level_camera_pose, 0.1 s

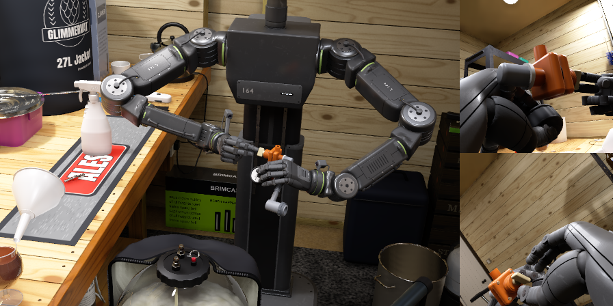R 81 672 1431, 87 1 -49, -46 -31 -83, 25, tips 12 20 104, 20 58 105, 5 58 105, -8 34 56, -18 33 50. L 106 711 1371, -92 32 20, 38 81 44, 14, tips 17 -24 104, 17 -51 106, 4 -50 104, -10 -46 101, -23 -47 92. Camera 1762, 2 43 90, 100 -3 0
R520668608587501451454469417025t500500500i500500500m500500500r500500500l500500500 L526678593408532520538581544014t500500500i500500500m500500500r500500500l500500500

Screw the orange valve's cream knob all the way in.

R521668607587502451454469417025l501500499 L526678593408532520538581544001t500466483i500524489m500502500r500503499l500499500
